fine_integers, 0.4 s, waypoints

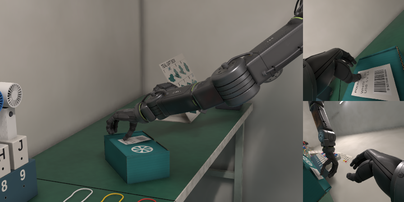R 573 -5 973, 59 73 -36, 6 41 91, 20, tips 13 23 104, 18 56 106, 4 55 105, -11 56 102, -23 58 91. L 659 156 904, 40 -13 -91, -87 27 -42, 30, tips 13 -18 104, 18 -61 105, 4 -60 105, -11 -61 102, -23 -62 91. Base. Camera 166 1533 1369, 26 -93 -24, -96 -27 -1
57255,-545,97329,5163,21939,13900,2020,1256,2290,10447,1761,5610,10555,371,5532,10542,-1057,5604,10227,-2311,5804,9147,65914,15605,90429,-16832,22897,-5068,3020,1269,-1785,10429,1815,-6084,10522,359,-6045,10550,-1060,-6107,10238,-2298,-6217,9129,0,0,0

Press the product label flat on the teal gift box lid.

57282,-539,97301,5166,21942,13899,2035,1243,2308,10442,1760,5595,10552,374,5529,10546,-1056,5643,10228,-2304,5809,9144,65917,15648,90152,-16826,22890,-5079,3476,1147,-1331,10546,1812,-6086,10520,362,-6048,10547,-1056,-6066,10233,-2310,-6201,9122,-2,10,-3
